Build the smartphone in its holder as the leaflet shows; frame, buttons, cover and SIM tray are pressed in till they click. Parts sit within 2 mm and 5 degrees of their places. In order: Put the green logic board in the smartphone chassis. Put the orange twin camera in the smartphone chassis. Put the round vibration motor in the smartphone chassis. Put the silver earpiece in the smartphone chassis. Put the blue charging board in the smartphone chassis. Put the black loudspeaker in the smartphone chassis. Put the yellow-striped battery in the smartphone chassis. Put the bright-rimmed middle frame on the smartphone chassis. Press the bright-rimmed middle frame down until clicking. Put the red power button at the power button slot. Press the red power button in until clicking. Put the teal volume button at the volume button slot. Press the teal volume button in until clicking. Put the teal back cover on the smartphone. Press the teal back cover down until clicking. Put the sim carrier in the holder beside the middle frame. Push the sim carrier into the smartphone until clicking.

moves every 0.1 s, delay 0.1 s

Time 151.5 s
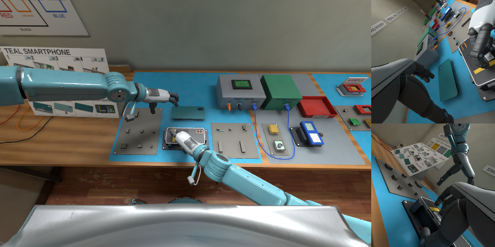C558 R491642314465584541447446565037t515512613i515582613m507544575e584609243 L478623345507597523407514467088t515505625i521402626m504402625e398546293 E500558

R500500500501509500500t500499500
R500500501501510500500
R501501501500510500500
R501501500500509500500e485503486
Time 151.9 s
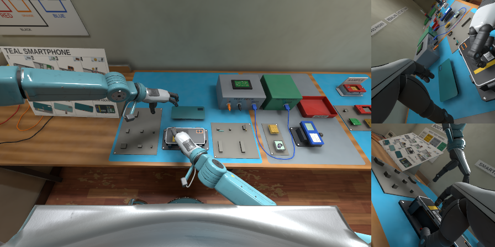C558 R491642315472584546456446572037t515511612i515582613m507544575e576611234 L478623345507597523407514467088t515505625i521402626m504402625e398546293 E500558

R500500500500508500500
R500500500500505500500t500499500
R500500500500503500500
hold
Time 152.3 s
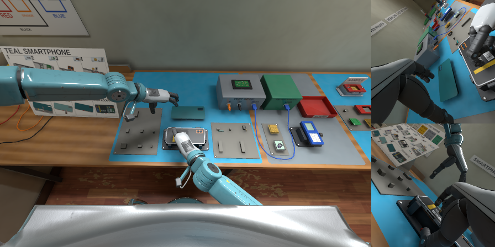C558 R492642315476584548463446576037t515511612i515582613m507544575e571612229 L478623345507597523407514467088t515505625i521402626m504402625e398546293 E500558

hold
Rt500500499i500499499
R501497497t501506494i501494494e504500500
R503494493t502512494i502488495e507499498
R504489490500499499500t501511496i501489497
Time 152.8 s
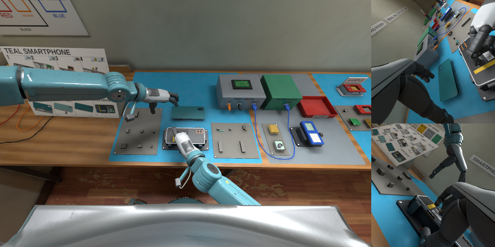C558 R492641314476584549464446576034t516513610i516580611m507544575e571612228 L478623345507597523407514467088t515505625i521402626m504402625e398546293 E500558

R503486489500498498500t501510498i501494499
R501488492500494494500t501507500i501495500
R500492497500490490500t500497500i500499499
R500496499500487487500t499496500i500497499m500499497
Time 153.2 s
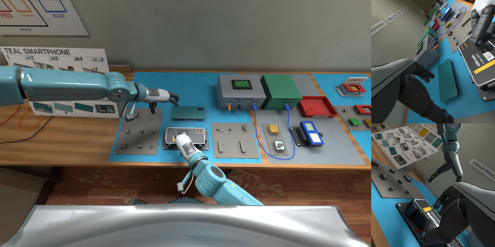C558 R493636310478585548458448574016t517526606i517569608m507544575e575612229 L478623345507597523407514467088t515505625i521402626m504402625e398546293 E500558

R500499499501486487500t500499500i500497500m500499500
R500500499502486487500t500503500
R500501498502487487500t501504500
R500501498503487487500t500501500i500499500
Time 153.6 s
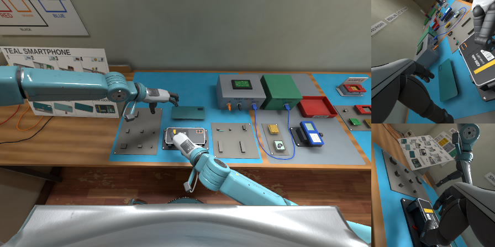C558 R494636310485588546436456563015t517525607i517566608m507543574e582609241 L478623345507597523407514467088t515505625i521402626m504402625e398546293 E500558

R500502498504486487500t500503499i500497499m500500498
R500503499505486487500t500499500i500499500m500501500
R500504498506487488500t500502499i500498499m500501499
R500504498507487488500t501501500i500502500m500500501
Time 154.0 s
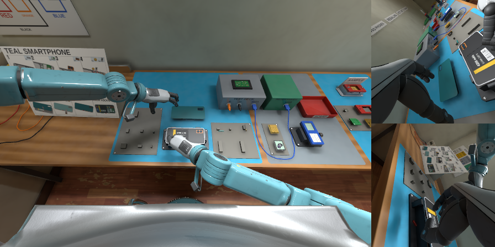C558 R494636309493587549417467546011t517527606i518564607m507543573e586606251 L478623345507597523407514467088t515505625i521402626m504402625e398546293 E500558

R500504498507487489500
R501505498507487489500t500500501i500502501
R501506497508486490500
R501506497509486491500
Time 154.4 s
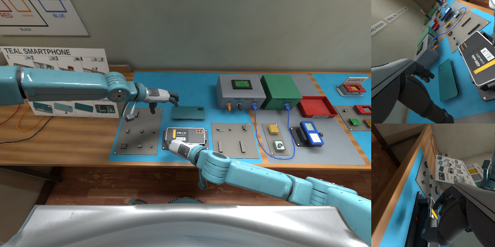C558 R494638308497582558406479526011t518528606i518566607m507543574e589603258 L478623345507597523407514467088t515505625i521402626m504402625e398546293 E500558

R501507498510487491500e507491512
R501509498510487491500
R501510498510487493500
R501511498508490495500
